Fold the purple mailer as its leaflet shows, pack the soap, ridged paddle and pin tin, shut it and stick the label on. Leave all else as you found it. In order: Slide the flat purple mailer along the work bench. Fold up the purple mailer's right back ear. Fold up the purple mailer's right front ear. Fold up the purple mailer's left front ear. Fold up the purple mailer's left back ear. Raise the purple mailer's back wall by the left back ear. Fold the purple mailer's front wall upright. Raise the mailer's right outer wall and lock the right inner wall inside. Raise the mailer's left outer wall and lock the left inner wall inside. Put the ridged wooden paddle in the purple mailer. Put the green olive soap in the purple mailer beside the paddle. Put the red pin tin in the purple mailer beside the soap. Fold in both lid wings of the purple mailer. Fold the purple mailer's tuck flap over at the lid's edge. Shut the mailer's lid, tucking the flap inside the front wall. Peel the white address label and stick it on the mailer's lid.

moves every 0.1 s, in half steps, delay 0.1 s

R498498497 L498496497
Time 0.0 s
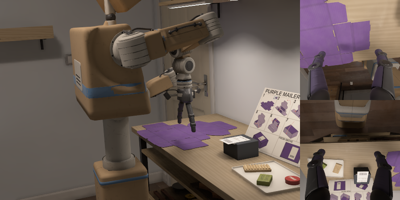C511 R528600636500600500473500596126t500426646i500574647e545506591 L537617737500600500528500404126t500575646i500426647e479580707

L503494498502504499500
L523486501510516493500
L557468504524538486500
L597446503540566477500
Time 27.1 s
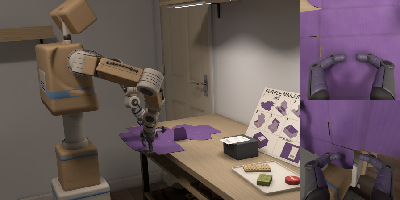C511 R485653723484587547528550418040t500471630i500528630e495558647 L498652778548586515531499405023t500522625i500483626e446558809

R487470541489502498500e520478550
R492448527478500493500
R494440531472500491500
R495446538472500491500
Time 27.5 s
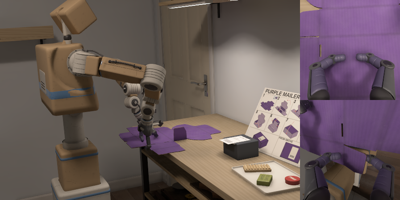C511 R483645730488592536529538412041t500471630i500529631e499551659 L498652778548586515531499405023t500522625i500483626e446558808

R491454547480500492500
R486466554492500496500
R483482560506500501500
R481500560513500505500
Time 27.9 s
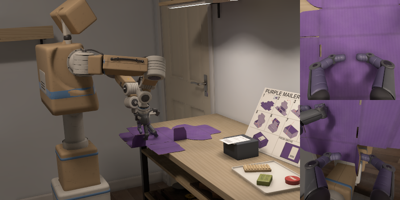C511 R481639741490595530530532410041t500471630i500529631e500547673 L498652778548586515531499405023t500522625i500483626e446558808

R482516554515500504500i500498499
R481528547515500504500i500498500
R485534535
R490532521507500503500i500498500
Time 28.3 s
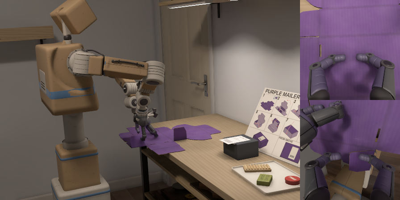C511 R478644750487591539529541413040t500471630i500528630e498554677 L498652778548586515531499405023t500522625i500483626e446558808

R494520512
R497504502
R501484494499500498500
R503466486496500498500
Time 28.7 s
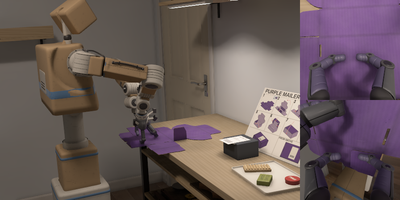C511 R477646751487591540529542414039t500471630i500526630e498555677 L498652778548586515531499405023t500522625i500483626e446558808

R504456481493500497500i500501501
R507450478491500497500i500502501
R507442475488500496500
R508438473484500494500
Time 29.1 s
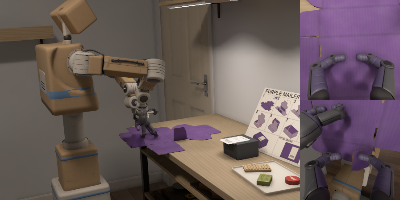C511 R479636746489593534529536412040t500471630i500528631e500547675 L498652778548586515531499405023t500522625i500483626e446558808

R507444475482500495500
R505454482485500496500e501448519
R500474490491500497500
hold
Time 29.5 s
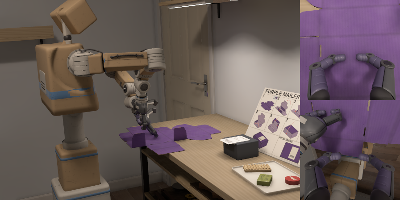C511 R481627742492596525530527408040t500471630i500528631e500537677 L498652778548586515531499405023t500522625i500483626e446558808

hold
R498498501
hold
Rt500505501i500495500 L493510507
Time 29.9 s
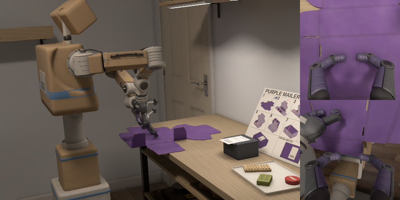C511 R481627742492597525530526408040t500471630i500528631e500537678 L498652778548586515531499405023t500522625i500483626e446558808

Rt500504499i500494498 L495490506t500504505i500492505
R502498503499500498500t500504500i500496499 L494468509499500503500t500505504i500491504
R516500513497502482500t500504498i500493497 L480448524487500514500t500505502i500493502
R533504526495504465500t500501501i500500501 L456442542473502528500
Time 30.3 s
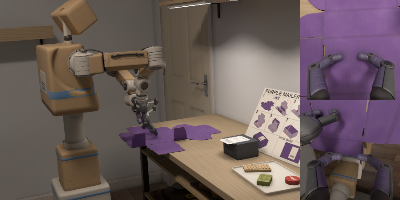C511 R483627743496597524531524408030t500476629i500523630e500536680 L497647780544589512531498405036t500527630i500474630e447554813

R547508540492506450500t500501499i500494498 L433454561460506540500
R557512548492506442500t500499501i500502501 L416468573451508546500
R563522552493506441500i500502501 L404482572450510540500
R558534552495506450500 L398494563452508526500
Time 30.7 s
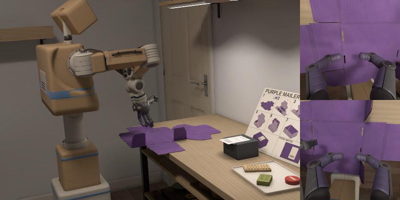C511 R496630752533593518533507406028t500477630i500521630e494536700 L480640793517597482530477407040t500529630i500473630e435548842

R543554551496504466500 L396506553458506510500
R529568546500502483500 L398518542466502500500
R516568530e477572516 L423536526475500495500
R508560512e486568497 L456550511482500495500
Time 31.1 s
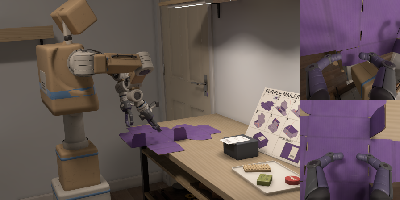C511 R503643762547587516531500405030t500476630i500523630e486549711 L461644802514590458528455415040t500529630i500473630e413553860

R504550499e490556492 L485552493489500498500
R502540496e491540497 L500542478494500499500
R501530497e492530498 L509520464
R499522498 L512498455502500499500
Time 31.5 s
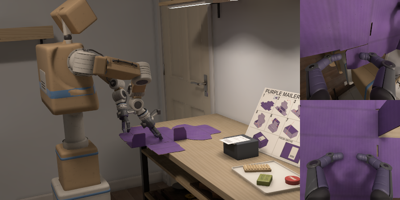C511 R504651762548586516531500405030t500477629i500523629e484557710 L460653798515587453528451418040t500529630i500472630e413559858

R498522497 L514470461511500502500
R497520495498500501500t500501502i500499502 L515450473522500507500
R497520495t500503501i500494501 L516442474527500511500
Rt500506500i500490499 L519446467528500509500
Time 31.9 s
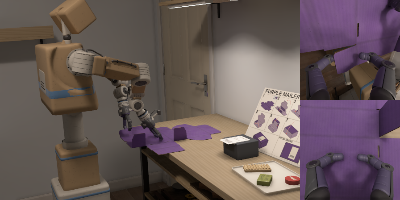C511 R504651763548586516531500405030t500478627i500524627e484557710 L462646792512592464529462412041t500529630i500471631e422554853

Rt500508499i500486497 L521454456521500505500
Ri500490498 L522466448e552474452
Rt500504501i500495500 L522482441494500499500
Rt500500504i500501503 L519500440486500497500i500502499
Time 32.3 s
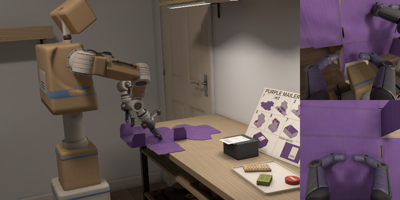C511 R504652763548586517531501405013t500483624i500513624e484558710 L467639783510595471530469410041t500529630i500471631e433550844

Rt500497504i500504504 L516518443485500496500
Rt500496505i500506505 L513528452487500495500
Rt500495505i500507505 L509534464489500495500
Ri500508505 L506532477493500497500i500502500
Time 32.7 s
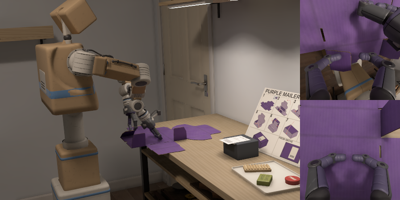C511 R504652763548586517531501405013t500483625i500512625e484558710 L470644773513591461529459413040t500529630i500472630e434556840

Rt500495505i500509505 L501520487
L499502496499500498500i500501501
Rt500495505 L496478508502500499500i500500501
Ri500509505 L494456519506500501500
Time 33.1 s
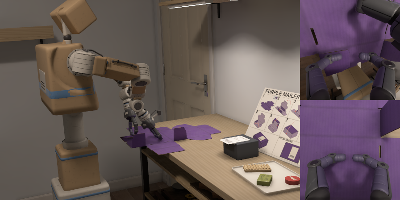C511 R504652763548586517531501405014t500483625i500513625e484558710 L470646772513591461529458414039t500529630i500474630e434558840

Rt500494505 L491440526511500505500i500499501
L490432531515500504500
L498430543520500501500i500499500
L510438556525500495500
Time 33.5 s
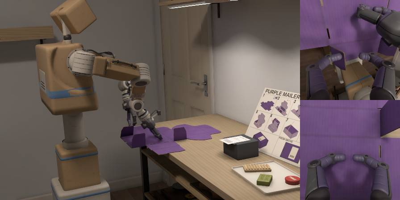C511 R504652763548586516531501405015t500482625i500514625e484558710 L469632779512595470529468410039t500529630i500473631e434546843

L535468571525498480500
L558500584520498466500
L569518586517500461500
L571524582515500463500
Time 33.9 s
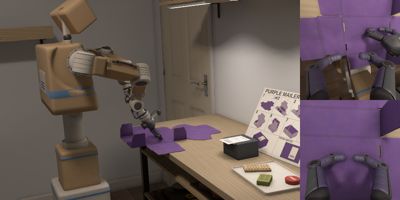C511 R504652763548586516531501405016t500482625i500514625e484558710 L480631796531594484525476406040t500529630i500472631e430543848

L575534572514500471500
L575540562511498480500
L578548553508498487500
L574550544
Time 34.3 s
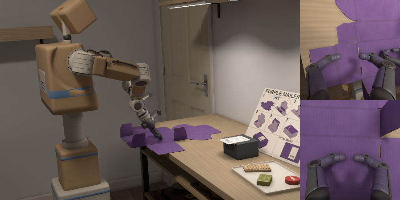C511 R504652763548586516531501405016t500482625i500514625e484558710 L496639811545589492522480405040t500529630i500472631e429550849

L564546533503500498500
L552536525
L531520513502498499500
hold
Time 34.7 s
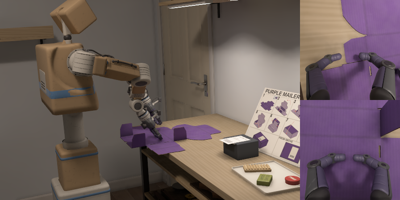C511 R504652763548586516531501405016t500482625i500514625e484558710 L507647817545589493523481404040t500529630i500472631e433555842

hold
hold
hold
hold
L502498496
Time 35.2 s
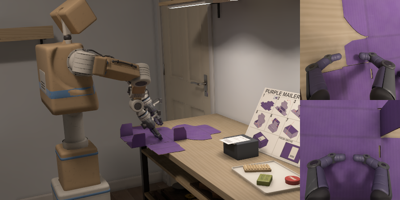C511 R504652763548586516531501405016t500482625i500514625e484558710 L507647817546589493523481405040t500529630i500472631e433555842

hold
L499498496
hold
hold
L501506497
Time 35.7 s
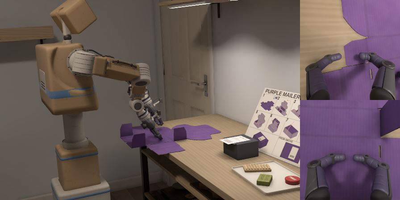C511 R504652763548586516531501405016t500482625i500514625e484558710 L508647817546589493523481405040t500529630i500472631e433555842

L501516494
L502516492
L502512489
L504506485
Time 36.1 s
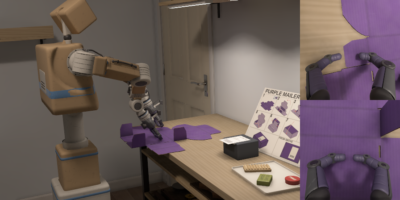C511 R504652763548586516531501405016t500482625i500514625e484558710 L508650816546589493523481404040t500529630i500473631e434557840

L504504481
L502504482
L501502484
L501500487i500500502
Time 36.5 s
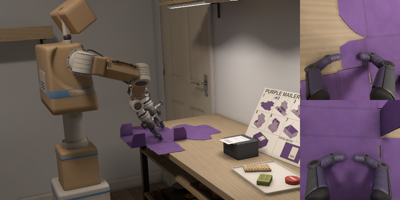C511 R504652763548586516531501405016t500482625i500514625e484558710 L509651814546589494523482404041t500529630i500471629e435558838

L499494488i500502502
L500484490
L502474492i500505501
L502466489
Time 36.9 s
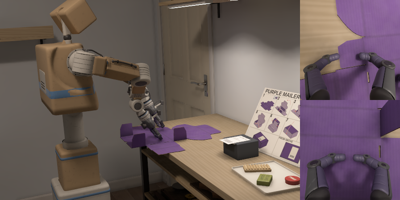C511 R504652763548586516531501405016t500482625i500514625e484558710 L509649813546589494523482404045t500529630i500467632e435556838

L504462485i500508498
L507460478500502500500
L506460474i500510497
L505466479i500511496
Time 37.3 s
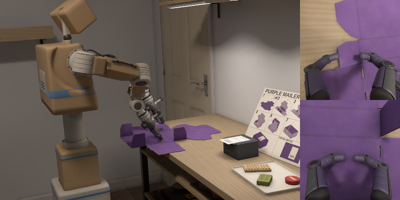C511 R504652763548586516531501405016t500482625i500514625e484558710 L510642811546589494523482404046t500529630i500467633e436552839

L500476493i500511496
L492500513i500511497
L487524531i500504499
L487544531i500497501
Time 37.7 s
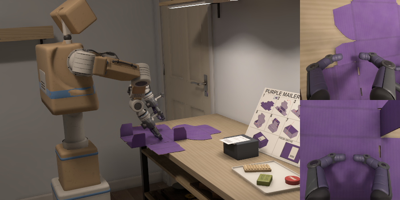C511 R504652763548586516531501405016t500482625i500514625e484558710 L509640812545589494522482404035t500529630i500478629e435551841

L492548520i500494502
L499540498
L504524478
L509496464499500498500
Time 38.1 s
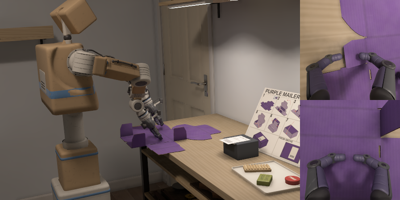C511 R504652763548586516531501405016t500482625i500514625e484558710 L509649815545589493522481404039t500529630i500473631e435557839

L511474460496500498500
L511458460496502498500
L510452459494504499500
L513458452492504498500
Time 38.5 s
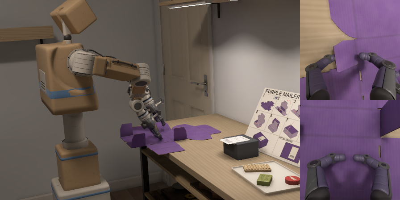C511 R504652763548586516531501405016t500482625i500514625e484558710 L511644807546588491521479405041t500529630i500471631e437554837

L516470445491506497500
L517486440487506495500i500502499
L515502441484508494500
L514518446487508495500
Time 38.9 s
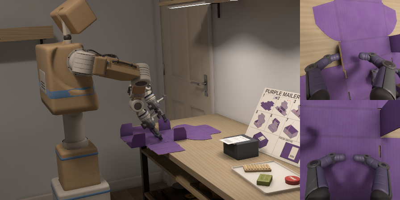C511 R504652763548586516531501405016t500482625i500514625e484558710 L514639796548586481517470406041t500529630i500471631e439555834

L512530455488506496500i500502499
L508534465491504497500
L504532478
L501520487
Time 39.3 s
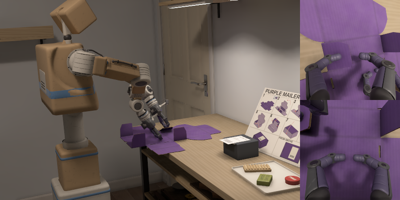C511 R504652763548586516531501405016t500482625i500514625e484558710 L517646787549583473512462408040t500529630i500472630e439561828

L499502496
L492482506506498501500i500500501
L485464517512494504500
L477462530523488508500i500499501
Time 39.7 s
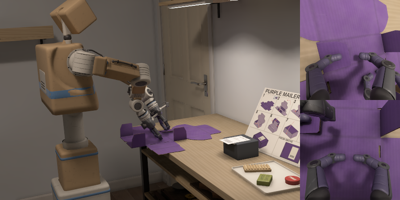C511 R504652763548586516531501405016t500482625i500514625e484558710 L516645787549583475513465407039t500529630i500473630e440558830

L473472538532484512500i500499501
L476482539534484513500i500499501
L482488541530486516500
L491492543526488516500
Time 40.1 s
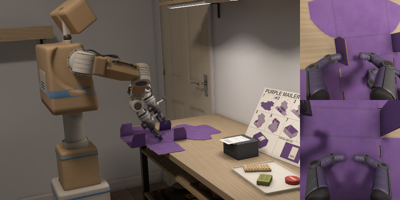C511 R504652763548586516531501405016t500482625i500514625e484558710 L511640796544590498525486404040t500529630i500472631e443552827

L496494537520488515500
L499494523514492510500
hold
hold
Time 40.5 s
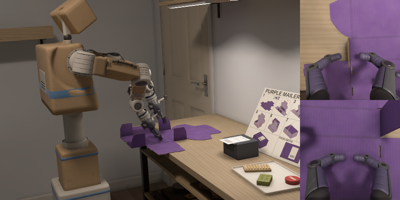C511 R504652763548586516531501405016t500482625i500514625e484558710 L511640803536593512532500405040t500529630i500472631e445550821

hold
Lt500494500i500505500
hold
Li500505500
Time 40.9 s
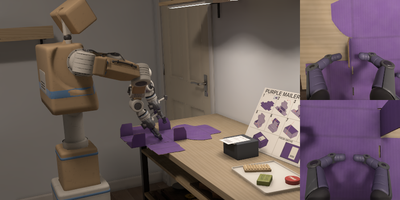C511 R504652763548586516531501405016t500482625i500514625e484558710 L511640803535593512532500405033t500525630i500475631e445550821

Lt500498500i500505500
Lt500498500i500505500
Li500505500
Lt500497500i500505500
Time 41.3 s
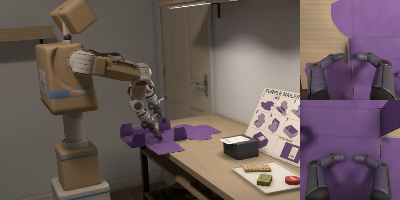C511 R504652763548586516531501405016t500482625i500514625e484558710 L511640803535593512532500405025t500522630i500481631e445550821

Lt500497500i500505500
Lt500496500i500505500
Lt500496500i500505500
Lt500496500i500505500
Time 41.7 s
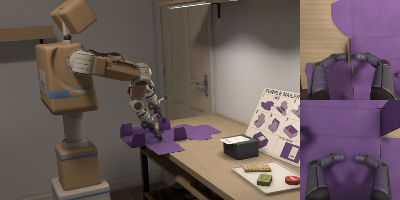C511 R504652763548586516531501405016t500482625i500514625e484558710 L511640803535593512532500405015t500518630i500486631e445550821

Lt500496500i500505500
Lt500496500i500505500
Lt500496500i500505500
Lt500496500i500506500
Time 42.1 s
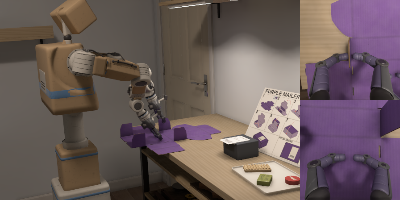C511 R504652763548586516531501405016t500482625i500514625e484558710 L511640803535593512532500405005t500513630i500492631e445550821

Lt500496500
Lt500496500
Lt500498498i500504497
Lt500494495i500512491
Lt500490492i500518486
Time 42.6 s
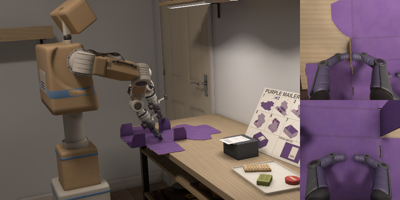C511 R504652763548586516531501405016t500482625i500514625e484558710 L511640803535593512532500405000t500510630i500494631e445550821

Lt500489492i500518486
Lt500488493i500519487
hold
hold
L496494498i500519486
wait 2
